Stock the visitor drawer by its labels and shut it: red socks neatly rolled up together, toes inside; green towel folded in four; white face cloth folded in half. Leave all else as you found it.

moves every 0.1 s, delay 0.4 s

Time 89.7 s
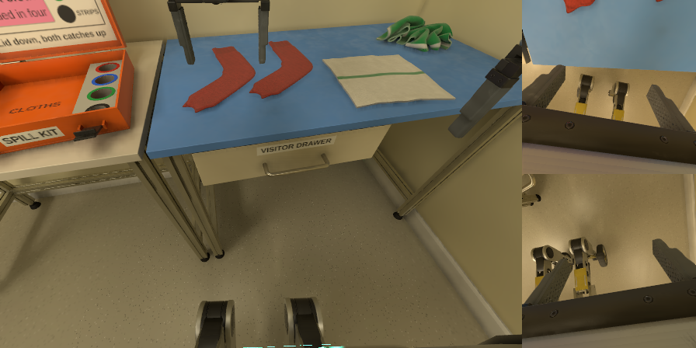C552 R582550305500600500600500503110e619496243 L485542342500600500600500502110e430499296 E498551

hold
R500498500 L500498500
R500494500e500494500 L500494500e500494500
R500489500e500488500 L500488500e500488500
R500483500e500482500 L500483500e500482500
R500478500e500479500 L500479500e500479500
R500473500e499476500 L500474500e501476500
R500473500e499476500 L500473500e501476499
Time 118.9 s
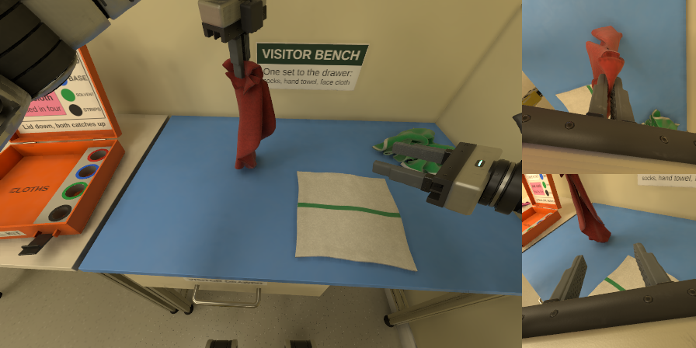C549 R554567316437531571575500566064e596593219 L490551357503599510560490579006e439520305 E500548

hold
hold
hold
hold
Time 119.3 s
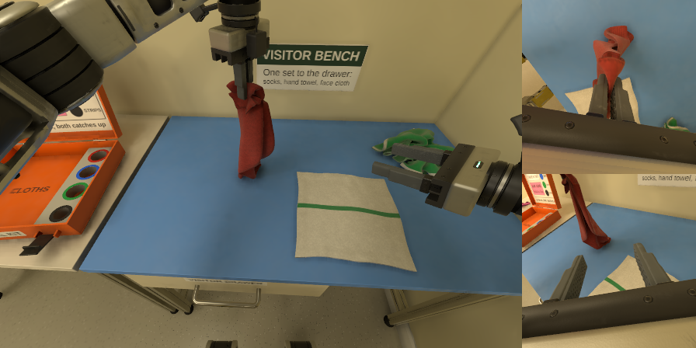C549 R554567316437531571575501566064e596593219 L491558355500600500560500580006e442523305 E500548

hold
hold
hold
hold
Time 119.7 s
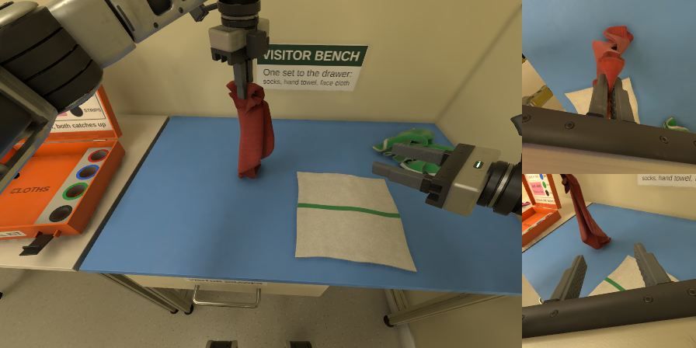C549 R554567316437531571575500566064e596593219 L491558355500600500560500580006e442523305 E500548

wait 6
R500500501501500499500
R501500504503500497500
R502500507504501495500
R502499510505502494500
R502499512507502492500
R504498515509502489500
R504497517510503487500
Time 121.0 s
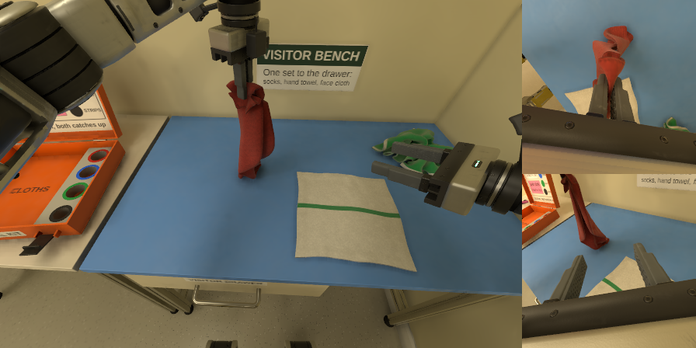C549 R555567317438531572575497566064e596593220 L491558355500600500560500580006e442523305 E500548

R504495519512503486500
R505494520514503484500
R505491522516503481500
R504488523517504479500
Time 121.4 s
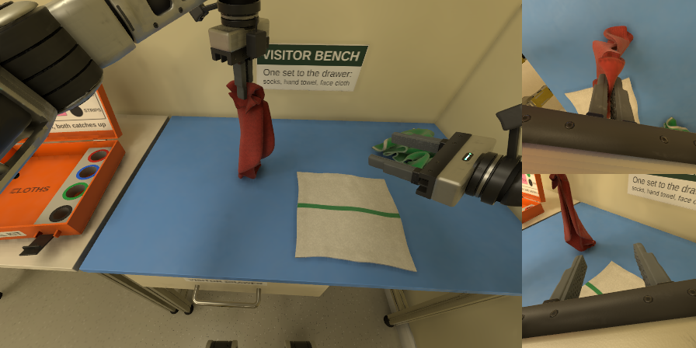C549 R556566323444531577575479562064e597593223 L491558355500600500560500580006e442523305 E500548

R504485523518504477500
R503482522520504475500
R502479522521504473500
R500475521523504471500
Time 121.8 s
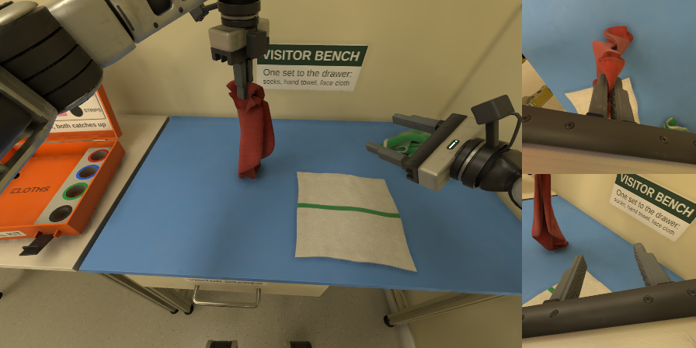C549 R558563333457525587567444549064e599592230 L491558355500600500560500580006e442523305 E500548

R497471519524504469500
R494468516525505467500
R491465513526505465500e505492520
R487463509528505463500e507490520
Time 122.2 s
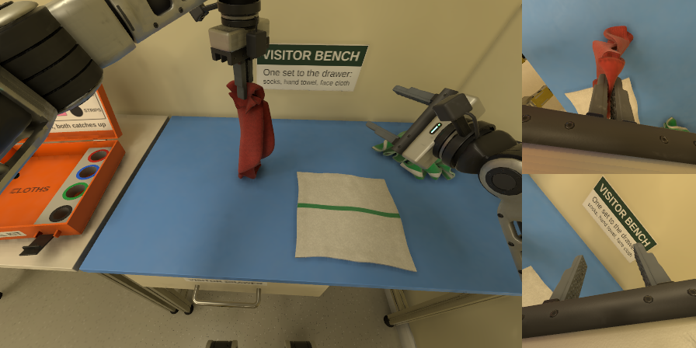C549 R559554343470511595539411523064e600590238 L491558355500600500560500580006e442523305 E500548

R482462504529505461500e506489519
R477463500530506460500e504489519
R473464496531506459500e505488518
R468468492531507459500e505487518
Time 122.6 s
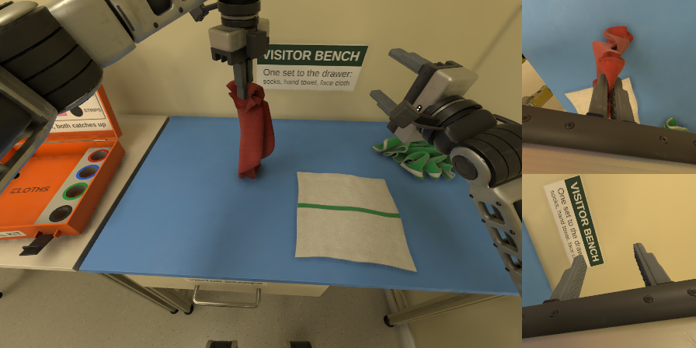C549 R555539348477488596489402485064e602587247 L491558355500600500560500580006e442523305 E500548

R464472488532507458500e505486518
R461477484533507457500e505486516
R459484482534507457500e505485515
R457491480534507457500e505484514
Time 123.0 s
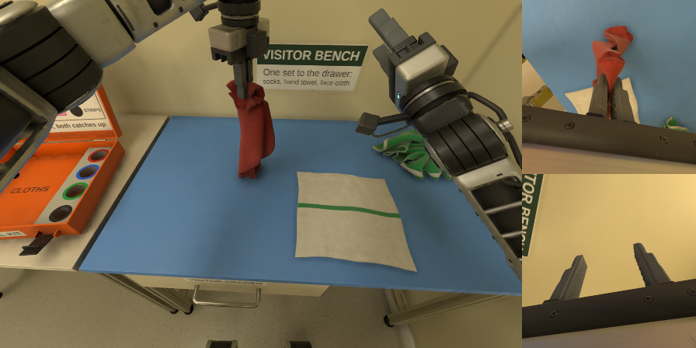C549 R544524347470462588435441452064e604582255 L491558355500600500560500580006e442523305 E500548

R457500480534508457500e505484513
R459508480535508458500e506483512
R462515481535507459500e506483511
R466521484534506459500e505483510
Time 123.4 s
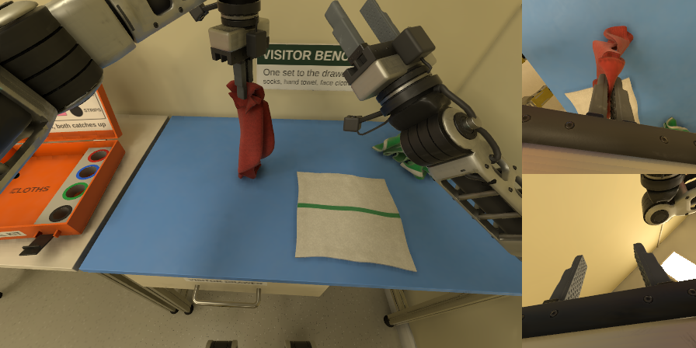C549 R526517340449449569415517450064e606575262 L491558355500600500560500580006e442523305 E500548

R470527487534506460500e505484509
R475531490534506462500e505484508
R480534494533506463500e505484508
R486536498531505464500e504484506
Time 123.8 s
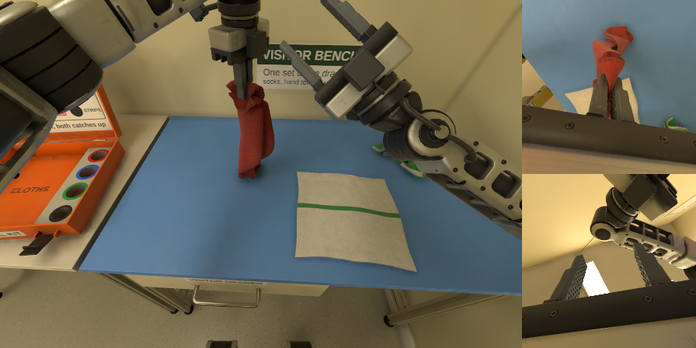C549 R510523332426458552443581485064e608568267 L491558355500600500560500580006e442523305 E500548

R491537501530505466500e504485505
R496536504529504468500e504485504
R500534506527503469500e505485503
R504531508525503471500e504486503
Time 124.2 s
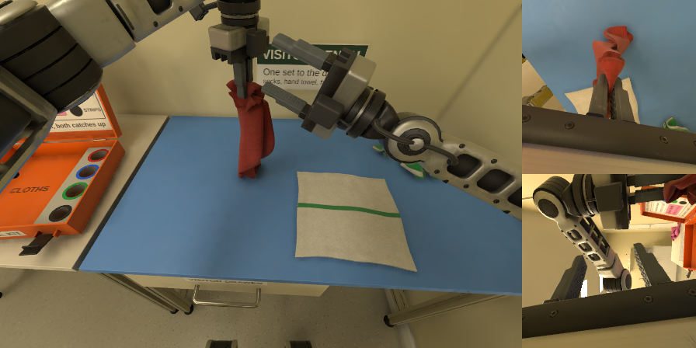C549 R501537330412480544495594533064e610561270 L491558355500600500560500580006e442523305 E500548

R508529510523503473500e504488502
R510526510521503475500e503489501
R511522510519502477500
R511518510517502480500 L500500500
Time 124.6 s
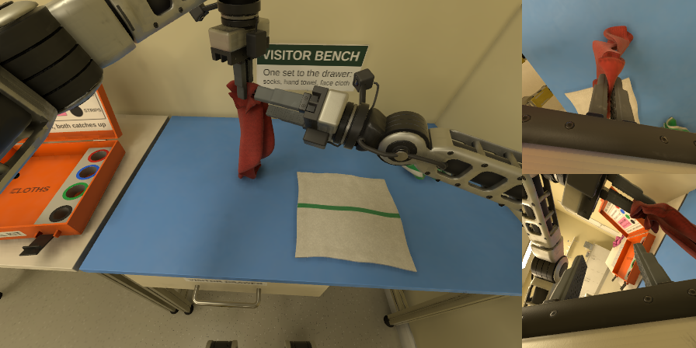C549 R501552332411504545536566566064e612556271 L491558355500600500560500580006e442523305 E500548

R511516510515502482500
R510513509513501485500e502492501
R509510508510501488500e502491501
R507507507508501490500
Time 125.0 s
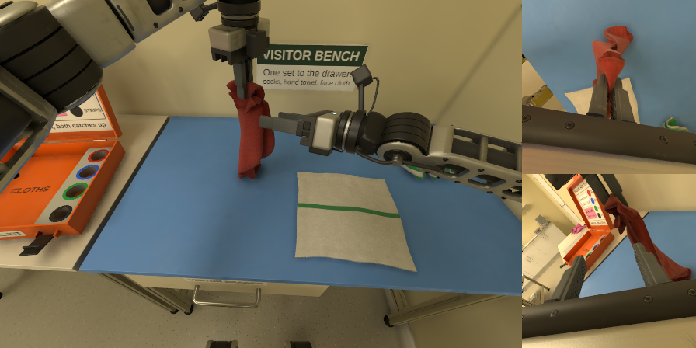C549 R505560336416518551554534577064e613552272 L491558355500600500560500580006e442523305 E500548

R506505505506501493500
R504503503504500496500
R502502501501500498500
hold
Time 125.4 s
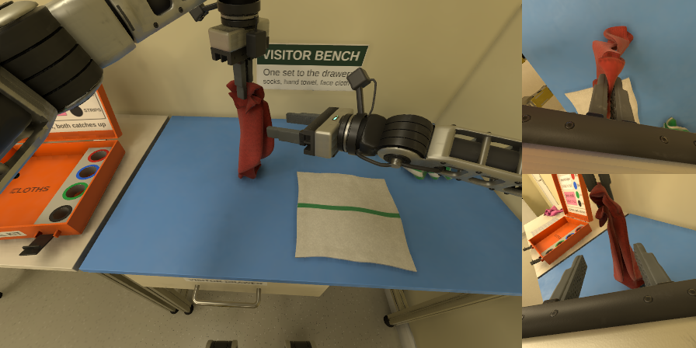C549 R509566340421526556560507580064e614550272 L491558355500600500560500580006e442523305 E500548

hold
R499500500500500500500
hold
R500500500 L506501495
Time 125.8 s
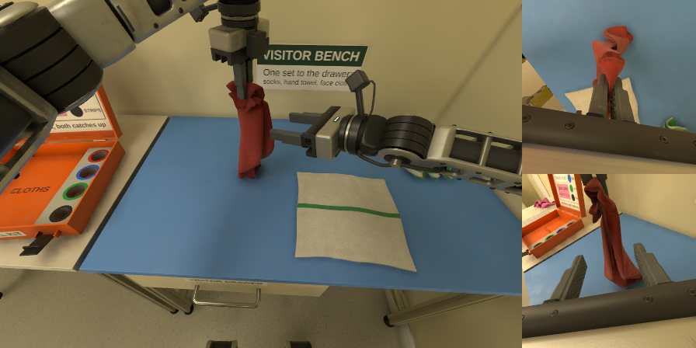C549 R510567341423528558560500580064e614549272 L491559355500600500560500580006e442523305 E500548

R500500499500500500496 L516503488
L524504483
R500500500501500500495 L526505482
R500500500 L525505481
R500500500500500500470 L524505481
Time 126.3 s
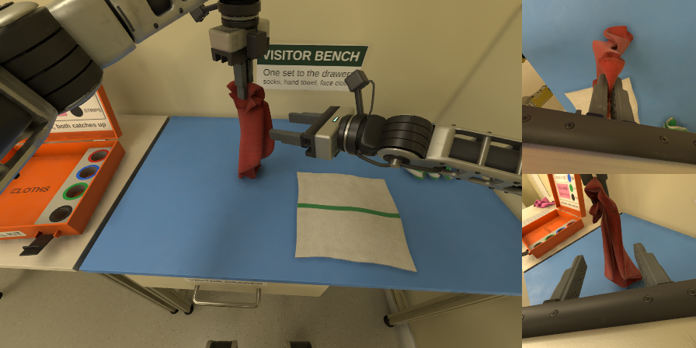C549 R510567341423528558560500580064e614549272 L492559355500600500560500580006e442523305 E500548

L519503486
R500500500500500500474 L509500494
hold
R499500499500500500500 L500500501
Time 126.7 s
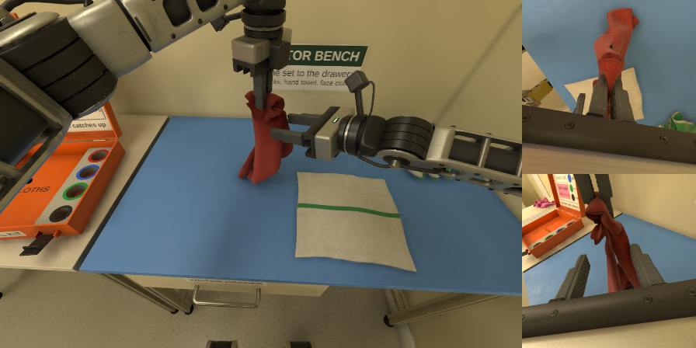C549 R510567341423527558560499580040e614549272 L503561346500600501560500580006e447526306 E500548

hold
hold
L500499501
hold
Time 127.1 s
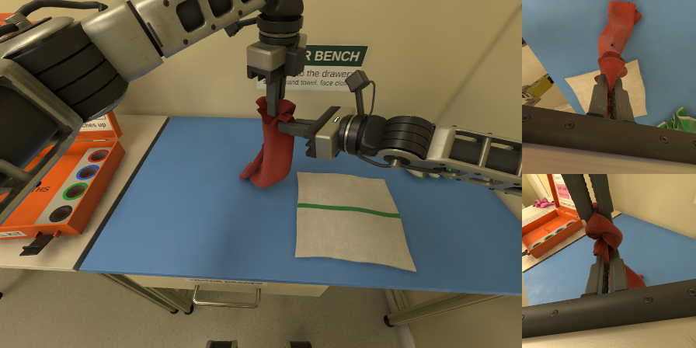C549 R510567341423527558560499580004e614549271 L506561343500600500560500580006e448526305 E500548

hold
hold
hold
L500499500500500500524
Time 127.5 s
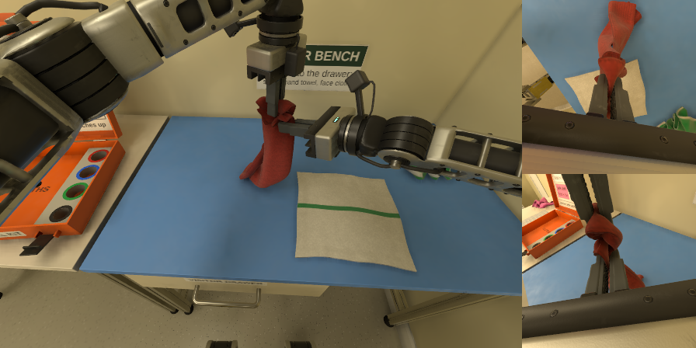C549 R510567341424527559561499579004e614550271 L506561343500600500560500580006e448526305 E500548

L499495501500500500527
L491480507500500499500e496482498
L483466513499500498529e495471496
L477467517496500494500
R500500500 L475478518492500490538
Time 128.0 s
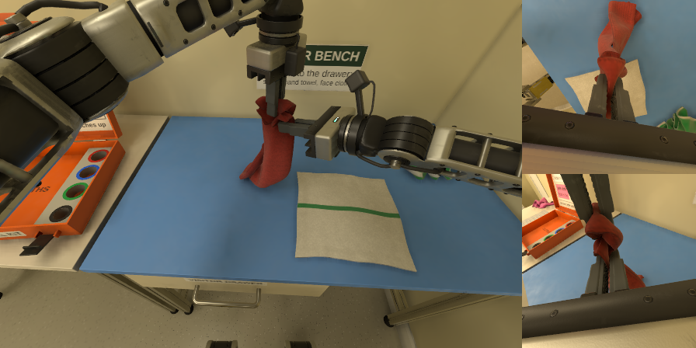C549 R510567341423527558560499580004e614550271 L506561343500600500560500580033e448525305 E500548

L473488519490500487500
L475492518490500487500
L485496511494500491500
L496499504498500497500
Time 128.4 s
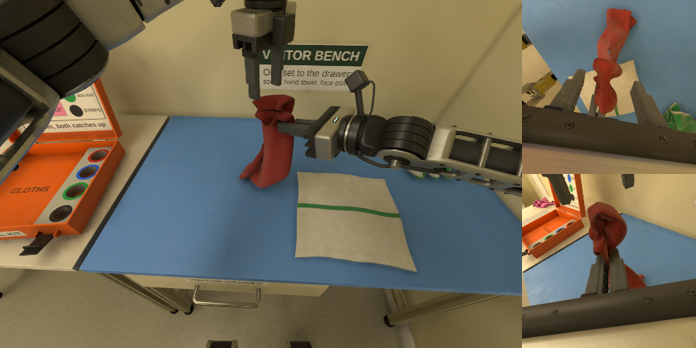C549 R510567341423527558560499580004e614549272 L501550348504600497560500580062e447517305 E500548

hold
L500500500
hold
hold
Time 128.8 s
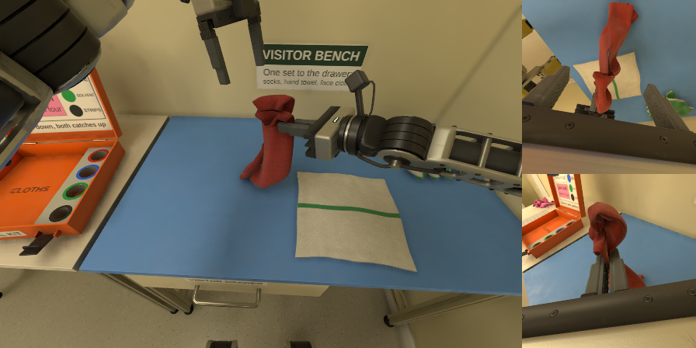C549 R510567341423527558560499580004e614549271 L491546355521596484560500580100e446517304 E500548

hold
R500500500483504510500
R500501499466508520500
R499501499459510525500
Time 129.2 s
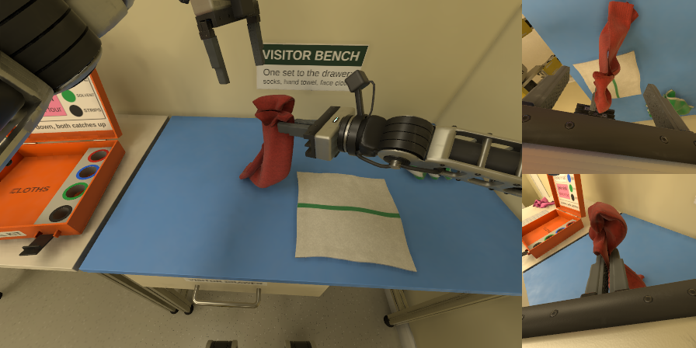C549 R510567341423527558560499580004e614549272 L491546355521597484560500580100e446517304 E500548

R499501499459511525500
R499501499458511525500
R499500498458511525500e500499501
R499500498458511524500
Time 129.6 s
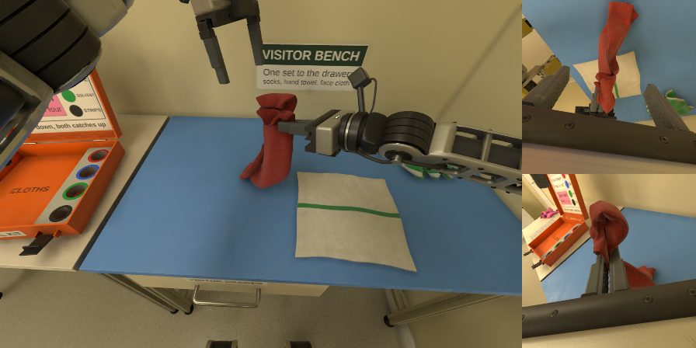C549 R510567340422530555563535570004e614549272 L491546355521597484560500580100e446517304 E500548

R500499499457512524500
R499500499456512525500
R499500499456512525500
R499500499455512525500
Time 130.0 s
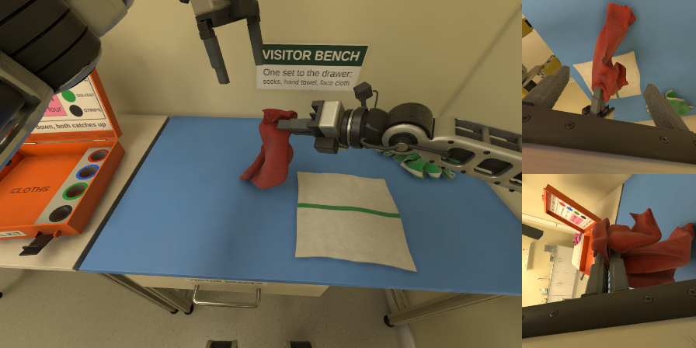C549 R509567340419533549550581529004e613550272 L491546355521597485560500580100e446517304 E500548

R499499499454512525500
R500499499454511525500e500502499
R500499499454511525500
R500498500453511525500
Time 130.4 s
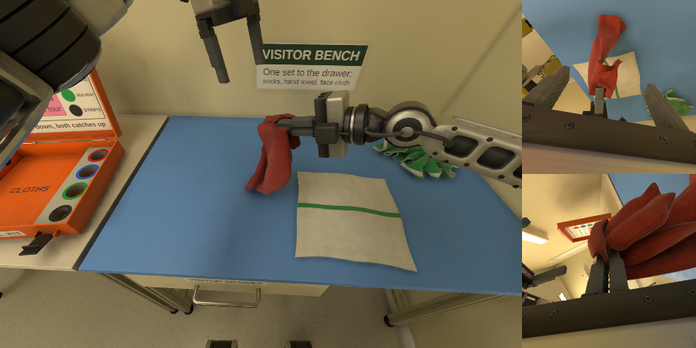C549 R509567339415532543516592464004e613551272 L491546355521597485560500580100e446516304 E500548

R499498499452510526500
R499498499451509526500
R499498500451508526500
R499498500451507527500
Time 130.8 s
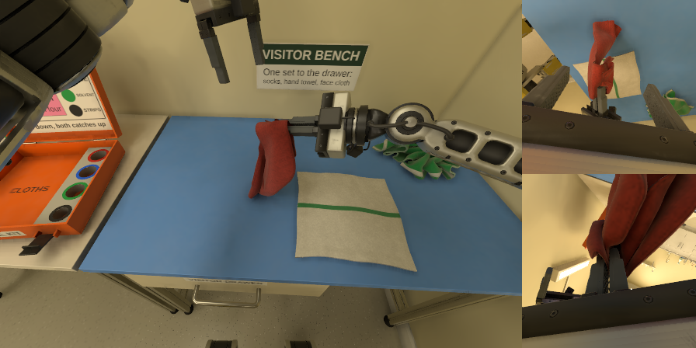C549 R509567339411526537474539412004e613553271 L491546355521597484560500580100e446516304 E500548

R500498500451506527500
R500497500450505528500
R499497500450505528500
R500498500450503528500
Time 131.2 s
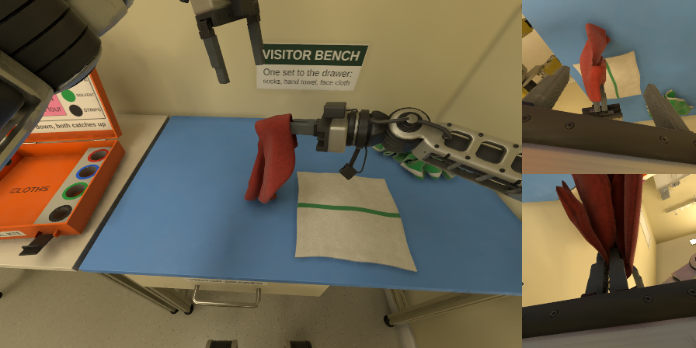C549 R509566339408517534462470412004e612556271 L491546355521597484560500580100e446516304 E500548

R500497500450502529500
R501497501450501529500
R500497501451499529500
R501498501452498530500
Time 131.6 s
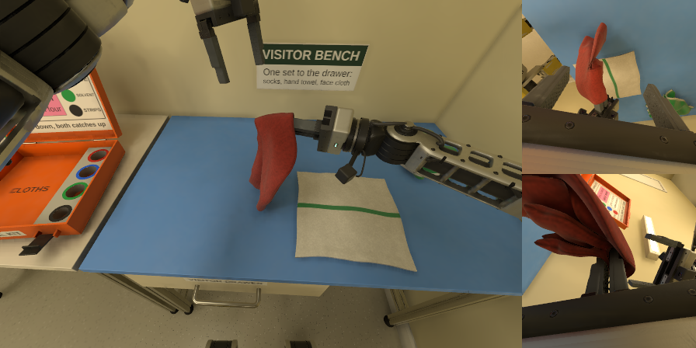C549 R508565339406501535488405470004e611561269 L491546355521597484560500580100e446516304 E500548

R501498501452497530500
R501498501452495530500
R501498501453494530500
R501499501454493530500e498504498
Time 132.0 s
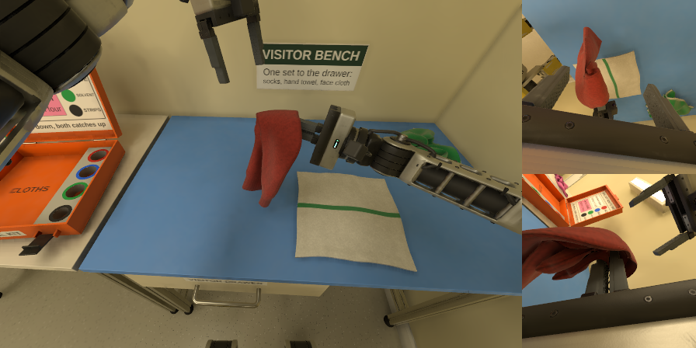C549 R509564339408489539524409533004e610565267 L491546355521597484560500580100e446516304 E500548

R500499501454492530500
R500499501455492530500
R501499501456491529500
R501499501456490529500
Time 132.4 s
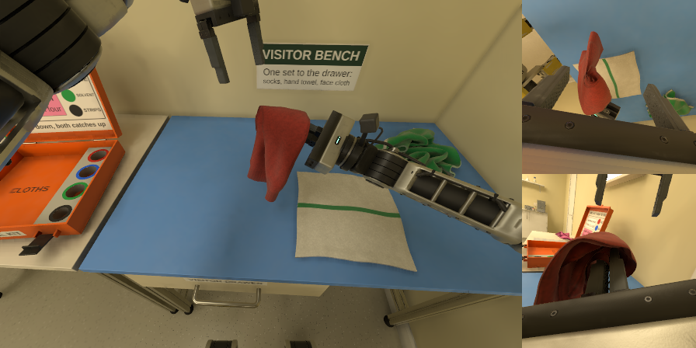C549 R509563340414477546550478584004e609569265 L491546355521597484560500580100e446516304 E500548

R501499501457490529500
R501500501458490529500
R501500501458490529500
R501500501458490529500
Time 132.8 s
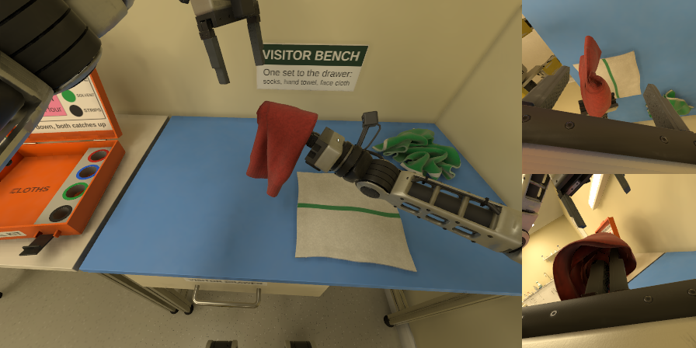C549 R509563340418473551536545582004e608571265 L491546355521597484560500580100e446517304 E500548

R500501501459490528500
R500501501460490528500
R500501501460490528500
R501501501460491528500
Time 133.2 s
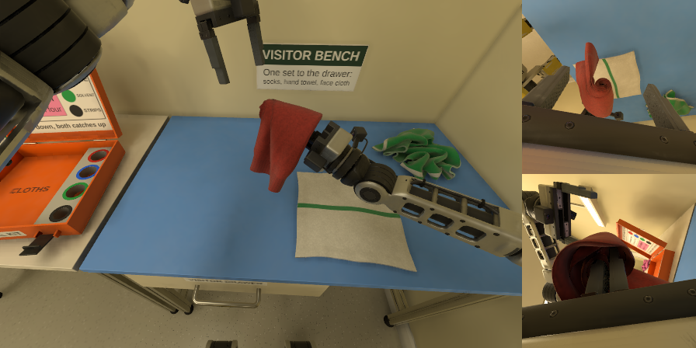C549 R510563340423472557495592539004e608571264 L491546355521597484560500580100e446517304 E500548

R500500501460491528500e502497500
R500501500460491528500
R500501500461492528500
R501502500461493527500
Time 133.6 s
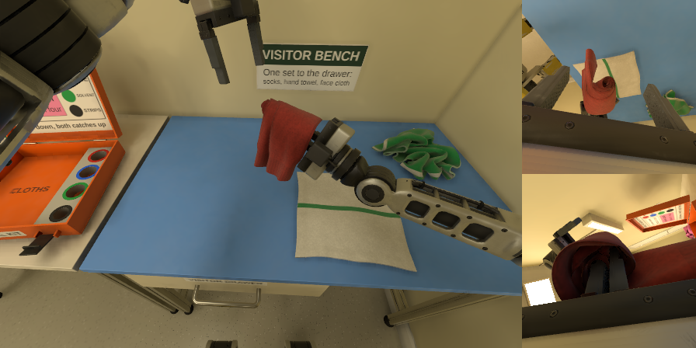C549 R510563341425476562451582472004e609570264 L491546355521597484560500580100e446517304 E500548

R500501501461494527500
R500501501461494527500
R500501500461495527500
R500501500461495526500
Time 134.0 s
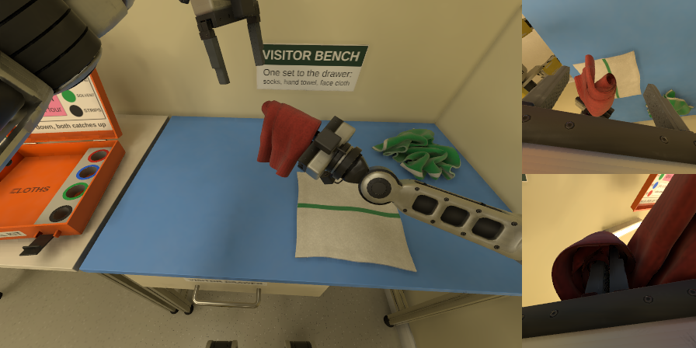C549 R510564341426482565433528431004e609570263 L491546355521597484560500580100e446517304 E500548

R500502500461496526500
R500502500461497526500
R500502500461498526500
R500502500461499525500
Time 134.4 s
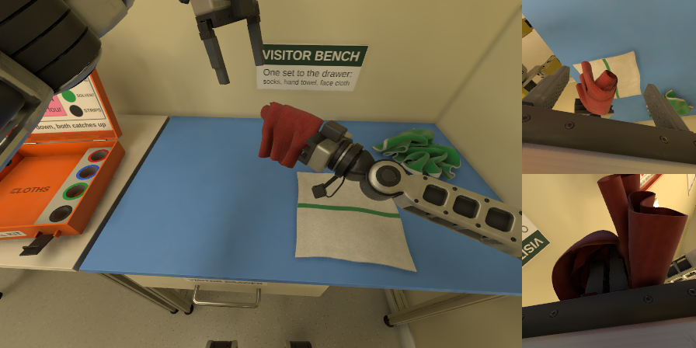C549 R510564341426491567442460430004e611567264 L491546355521597484560500580100e446517304 E500548

R500502500463500523500
R500501500477500515500
hold
R500501500499500501500
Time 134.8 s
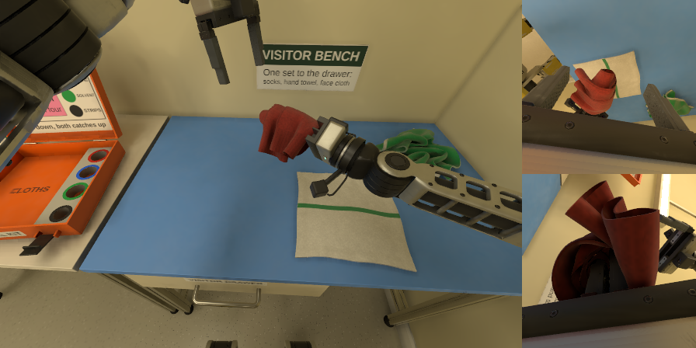C549 R510565341425500566470411466004e612563266 L491546355521597484560500580100e446517304 E500548

R500500500
hold
hold
hold
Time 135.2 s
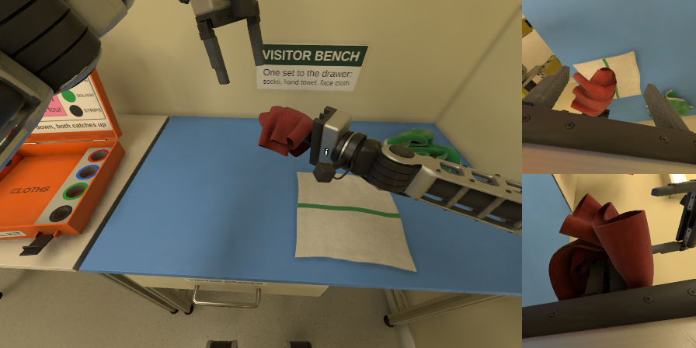C549 R510565341425504566487401492004e613561267 L491546355521597484560500580100e446517304 E500548

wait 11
L515513491503502503500
L529526481506504507500
L533532478506504508500
L528530481505503507500
L520531486503502504500e502512501
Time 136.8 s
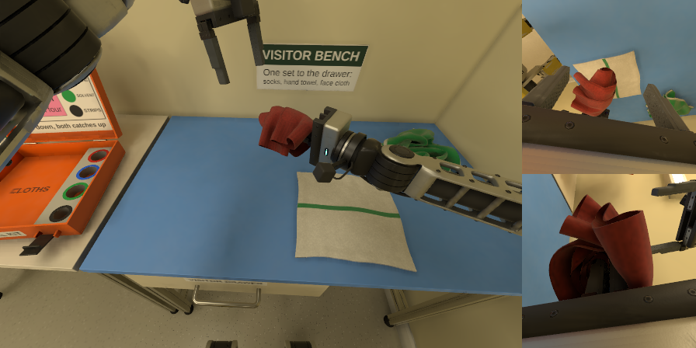C549 R510565341425504566487401492004e613561267 L491546355520597485560500580100e445518305 E500548

L513531491502501502500
L507530495
L505528496500501500460
L502517498
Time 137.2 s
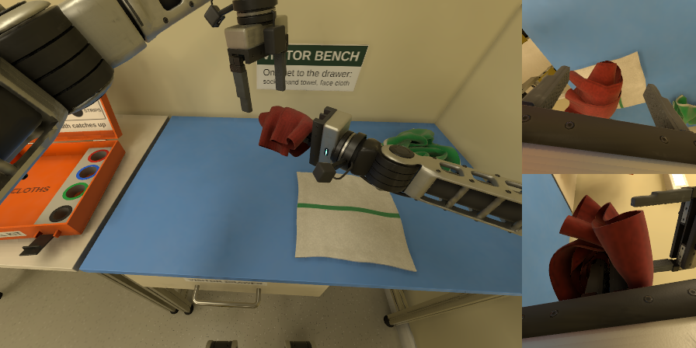C549 R510565341425504566487401492004e613561267 L504560346509599492565500576100e446525306 E500548

L500505499500500500460
L500500500500500500465
L500500501500500500490
L502500500500500499490
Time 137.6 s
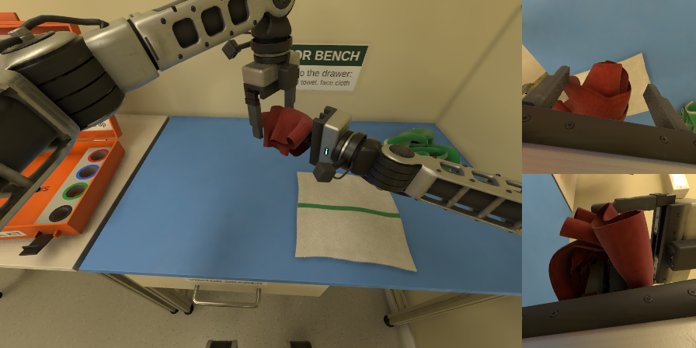C549 R510565341425504566487401492004e613560267 L507571344508599493565500576088e445529306 E500548

L502499499500500499490
L501500500500500500490
L500500500500500500490
hold
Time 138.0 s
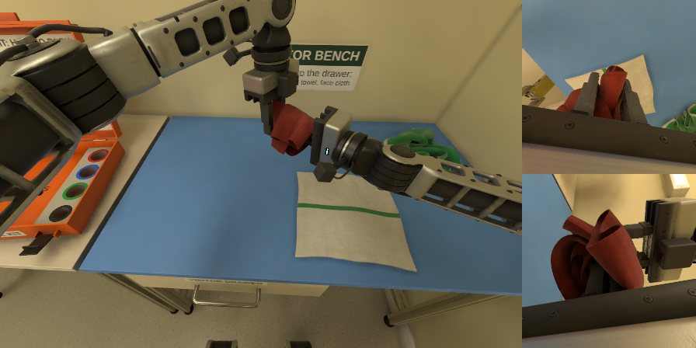C549 R510565341425504566487401492004e613560267 L507572344508599493565500576038e445530306 E500548

hold
L501500500500500500490
L501500500500500500490
L501500500500500500490
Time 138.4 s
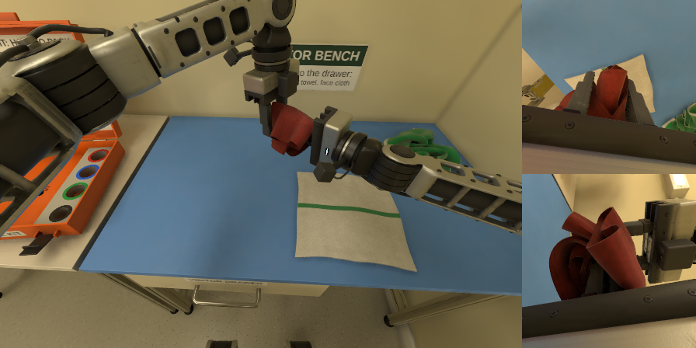C549 R510565341425504566487401492004e613560267 L507572344508599494565500576038e445530306 E500548

L502500499500500499490
L502500499500500499490
L503500499499500500490
L503500499499500500491
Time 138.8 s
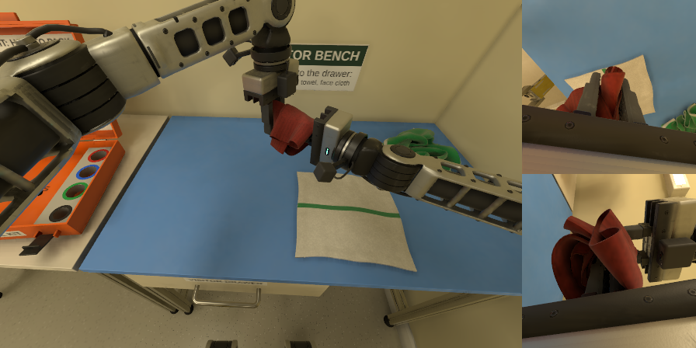C549 R510565341425504566487401492004e613560267 L507572344508600494565500576024e445530306 E500548

L503499499500500499492
L503499499501500499492
L503500499500500500492
L503500499500500500500
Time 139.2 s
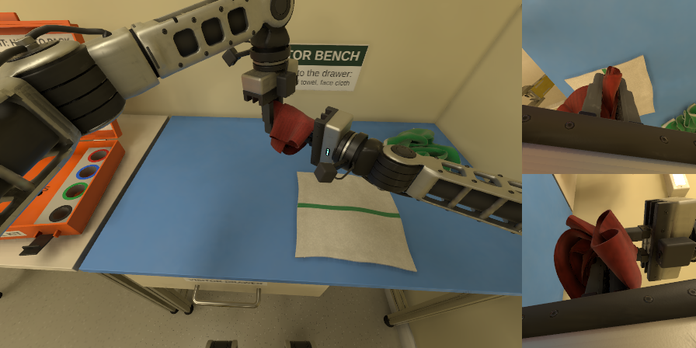C549 R511565341425504566487401492004e613560267 L507572344507599493565501576016e445530306 E500548

hold
hold
hold
hold
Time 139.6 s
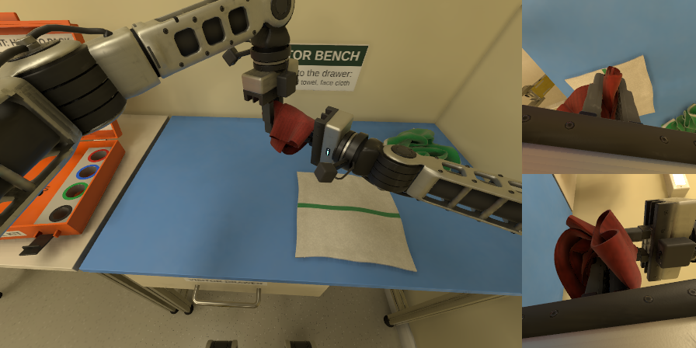C549 R511565341425504566487401492004e613560267 L507572344507599493565500576015e445530306 E500548

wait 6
R498500500499499500514
hold
R499500499
R500500498500500501500
R504499494
